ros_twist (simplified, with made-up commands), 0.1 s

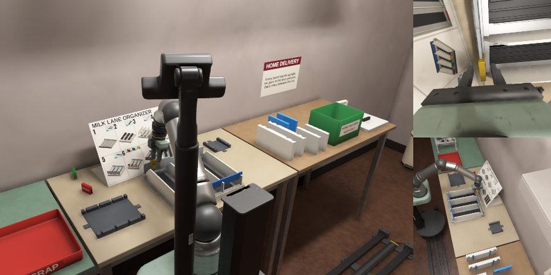R 634 -169 78, 0 16 -99, -100 3 0, 40. Base. Camera -597 528 917, 69 -57 -45, -61 -79 5

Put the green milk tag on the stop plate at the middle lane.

twist: {linear: {x: 0.005, y: 0.001, z: 0.028}, angular: {x: 0.00, y: 0.00, z: 0.00}}
gripper: {position: 0.040}
cmd_vel: {linear: {x: 0.000, y: 0.000}, angular: {z: 0.00}}
